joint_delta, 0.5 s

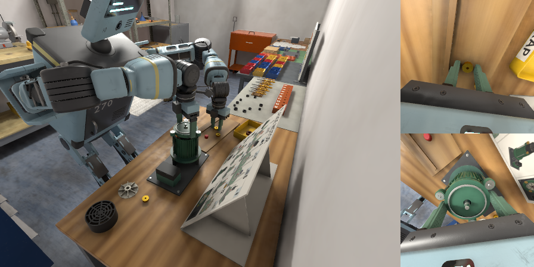R joints 139 12 -101 87 -70 84 -167, 500 -4 171, 0 1 -100, 87 -50 -1, 91. L joints 134 47 -120 102 -83 69 132, 517 269 24, 0 -1 -100, 99 -15 0, 32. Torso joints 379. Base. Camera 821 -518 579, -37 73 -58, 88 47 4

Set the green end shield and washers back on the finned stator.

R494500497503494495503490 B500500500
